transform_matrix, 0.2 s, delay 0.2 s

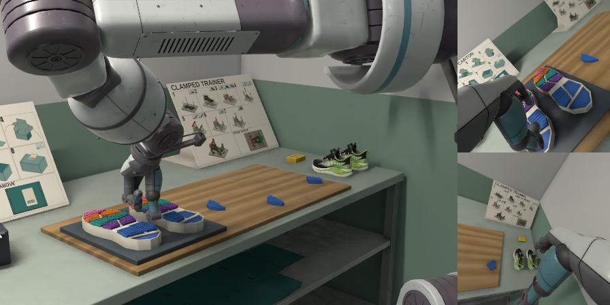R 650 -183 333, 0 0 -100, 100 0 0, 119, tips 21 -14 152, 30 130 154, 6 130 155. L 406 500 76, 0 0 -100, -97 -26 0, 27, tips 24 -25 134, 25 -91 135, 9 -54 93. Base. Camera -872 719 539, 92 -30 -24, -31 -95 0
right matrix: 0.000 1.000 0.002 0.650 1.000 0.000 -0.001 -0.183 -0.001 0.002 -1.000 0.333; gripper: 0.119; thumb: 0.021 -0.014 0.152; index: 0.030 0.130 0.154; middle: 0.006 0.130 0.155
left matrix: 0.262 -0.965 -0.004 0.406 -0.965 -0.262 0.004 0.500 -0.005 0.003 -1.000 0.076; gripper: 0.027; thumb: 0.024 -0.025 0.134; index: 0.025 -0.091 0.135; middle: 0.009 -0.054 0.093
base: 0.000 0.000 0.000

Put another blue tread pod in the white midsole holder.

right matrix: 0.000 1.000 0.001 0.651 1.000 0.000 0.000 -0.183 0.000 0.001 -1.000 0.333
left matrix: -0.147 -0.989 -0.004 0.465 -0.989 0.147 -0.004 0.395 0.004 0.004 -1.000 0.075; gripper: 0.028
